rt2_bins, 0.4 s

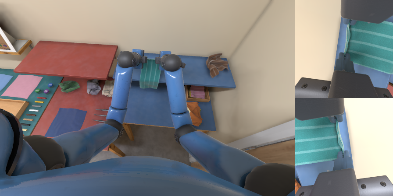R 677 -8 1243, 77 20 -61, 62 2 79, 3. L 675 88 1242, 76 -25 -60, -62 2 -79, 3. Base. Camera 98 7 1755, 51 6 -86, 11 -99 0

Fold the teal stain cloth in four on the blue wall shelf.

0 162 128 128 128 133 128 255 163 129 128 127 133 128 255 128 128 128
